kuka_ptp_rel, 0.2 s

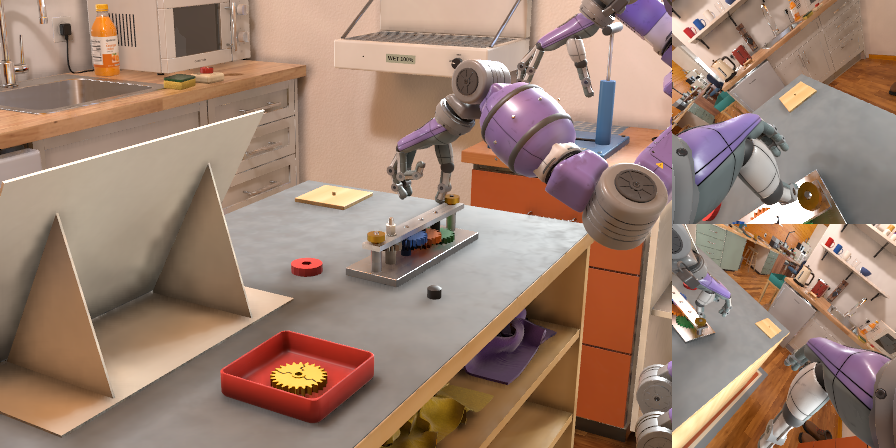R joints 156 17 -80 126 -87 99 -71, 353 38 215, 0 0 -100, 100 0 0, 96, tips 15 -12 123, 21 106 124, 4 106 125, -13 107 122. L joints 73 58 -19 111 65 -86 14, 533 296 75, 0 1 -100, -96 29 0, 50, tips 15 -17 124, 23 -82 125, 6 -82 125, -10 -41 66. Torso joints 353. Base. Camera 208 1703 489, 31 -90 -31, -95 -32 -1

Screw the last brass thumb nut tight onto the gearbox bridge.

L: PTP_REL {A1 0.86, A2 -0.85, A3 -0.71, A4 -0.63, A5 -0.60, A6 -0.27, A7 -0.02}
L: GRIP(52.2)
L: SET_thumb({thumb_x -0.2, thumb_y 3.1, thumb_z 0.2})
